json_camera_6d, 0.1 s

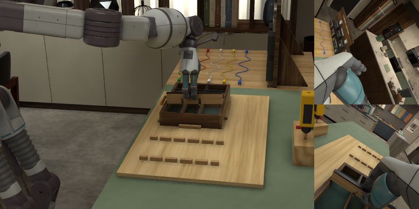R 130 -39 1913, 6 94 35, -21 35 -91, 3, tips 22 45 152, 30 68 154, 6 68 154. L 73 -550 1723, 65 46 -61, -65 -10 -76, 119, tips 21 14 152, 30 -130 154, 6 -130 154. Camera 807, -3 -92 -38
{"right": {"position": [0.130, -0.039, 1.913], "rotation": [0.976, 0.016, -0.218, -0.209, 0.354, -0.912], "gripper": 0.003, "thumb": [0.022, 0.045, 0.152], "index": [0.030, 0.068, 0.154], "middle": [0.006, 0.068, 0.154]}, "left": {"position": [0.073, -0.550, 1.723], "rotation": [0.407, -0.884, -0.229, -0.645, -0.101, -0.757], "gripper": 0.119, "thumb": [0.021, 0.014, 0.152], "index": [0.030, -0.130, 0.154], "middle": [0.006, -0.130, 0.154]}}

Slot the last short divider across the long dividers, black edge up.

{"right": {"position": [0.129, -0.036, 1.914], "rotation": [0.975, 0.013, -0.221, -0.212, 0.355, -0.911], "gripper": 0.000, "thumb": [0.023, 0.062, 0.146], "index": [0.029, 0.056, 0.150], "middle": [0.006, 0.062, 0.151]}, "left": {"position": [0.072, -0.550, 1.722], "rotation": [0.407, -0.884, -0.229, -0.645, -0.101, -0.757], "gripper": 0.119, "thumb": [0.021, 0.014, 0.152], "index": [0.030, -0.130, 0.154], "middle": [0.006, -0.130, 0.154]}}
